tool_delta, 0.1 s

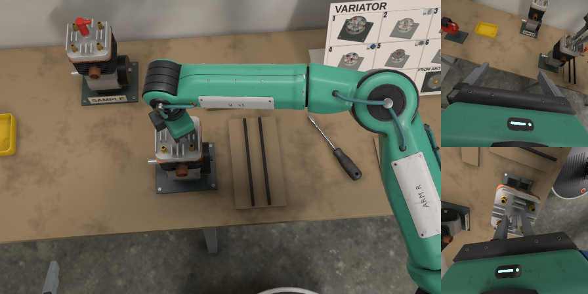R -103 863 376, 1 100 0, 51 -1 -86, 29. L -354 750 54, -16 64 76, 98 1 20, 110. Base. Camera 1113, -1 93 37, 100 1 0

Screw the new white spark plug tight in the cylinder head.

R498501500500500464506 L500500500 B500500500
